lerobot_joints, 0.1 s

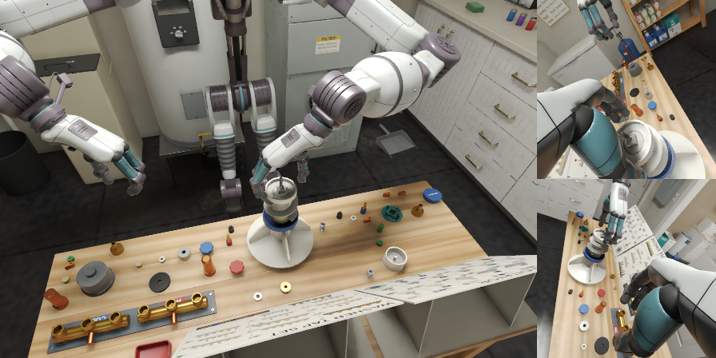R joints 41 79 -35 117 99 -60 -29, 527 -354 334, 0 1 -100, 53 85 1, 49, tips 21 23 153, 34 93 155, 9 93 155. L joints 64 41 -64 113 78 -65 -18, 557 9 264, 1 0 -100, -17 99 0, 89, tips 22 -3 153, 34 -113 154, 9 -113 154. Torso joints 564. Camera 1079 -138 835, -68 15 -72, 23 97 -2
{"right_j1.pos": 40.9, "right_j2.pos": 78.5, "right_j3.pos": -34.7, "right_j4.pos": 116.9, "right_j5.pos": 98.6, "right_j6.pos": -59.8, "right_j7.pos": -29.4, "right_grip.pos": 41, "right_thumb_x.pos": 21.4, "right_thumb_y.pos": 23.3, "right_thumb_z.pos": 153.1, "right_index_x.pos": 34.0, "right_index_y.pos": 92.7, "right_index_z.pos": 154.9, "right_middle_x.pos": 8.9, "right_middle_y.pos": 92.9, "right_middle_z.pos": 154.7, "left_j1.pos": 64.0, "left_j2.pos": 41.2, "left_j3.pos": -64.2, "left_j4.pos": 113.0, "left_j5.pos": 77.6, "left_j6.pos": -65.4, "left_j7.pos": -17.8, "left_grip.pos": 75, "left_thumb_x.pos": 21.6, "left_thumb_y.pos": -3.3, "left_thumb_z.pos": 153.2, "left_index_x.pos": 33.6, "left_index_y.pos": -113.0, "left_index_z.pos": 154.4, "left_middle_x.pos": 9.1, "left_middle_y.pos": -113.0, "left_middle_z.pos": 154.3, "t1.pos": 563.7}

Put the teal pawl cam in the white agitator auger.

{"right_j1.pos": 40.9, "right_j2.pos": 78.4, "right_j3.pos": -34.8, "right_j4.pos": 116.8, "right_j5.pos": 98.6, "right_j6.pos": -59.9, "right_j7.pos": -29.5, "right_grip.pos": 42, "right_thumb_x.pos": 21.1, "right_thumb_y.pos": 22.8, "right_thumb_z.pos": 153.1, "right_index_x.pos": 34.0, "right_index_y.pos": 92.6, "right_index_z.pos": 154.9, "right_middle_x.pos": 8.9, "right_middle_y.pos": 93.2, "right_middle_z.pos": 154.7, "left_j1.pos": 66.1, "left_j2.pos": 41.3, "left_j3.pos": -63.9, "left_j4.pos": 113.6, "left_j5.pos": 79.4, "left_j6.pos": -66.7, "left_j7.pos": -16.6, "left_grip.pos": 75, "left_thumb_x.pos": 21.7, "left_thumb_y.pos": -3.4, "left_thumb_z.pos": 153.3, "left_index_x.pos": 33.7, "left_index_y.pos": -112.8, "left_index_z.pos": 154.5, "left_middle_x.pos": 9.1, "left_middle_y.pos": -112.7, "left_middle_z.pos": 154.3, "t1.pos": 564.3}
